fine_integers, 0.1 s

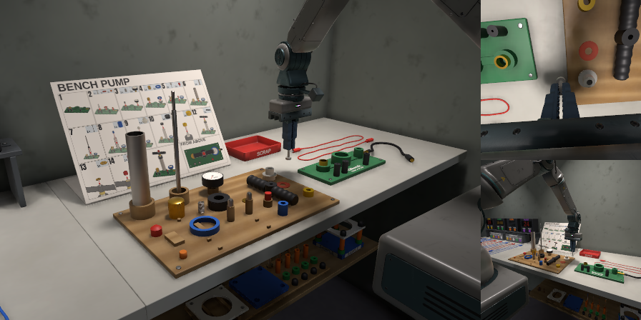R 626 -53 88, 0 0 -100, -7 100 0, 4. Base. Camera -61 591 386, 77 -54 -34, -58 -82 0
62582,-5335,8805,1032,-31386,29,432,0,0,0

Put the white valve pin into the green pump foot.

61140,-10361,8994,1014,-31376,56,17,-7,0,-2
